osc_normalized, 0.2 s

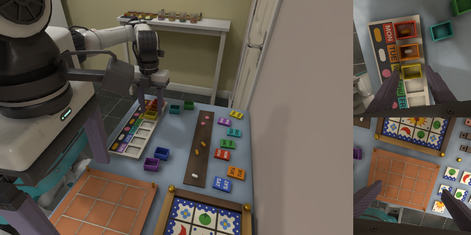R 318 -209 224, 0 0 -100, 0 -100 0, 128. L 305 245 46, 0 0 -100, 99 -11 0, 55. Base. Camera 474 -357 504, -9 78 -62, 99 14 3

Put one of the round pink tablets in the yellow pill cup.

[0.000, 0.000, 0.000, 0.000, 0.000, 0.000, -1.00, 0.086, 0.013, 0.055, 0.000, 0.000, 0.000, 0.60, 0.000, 0.000, 0.000]
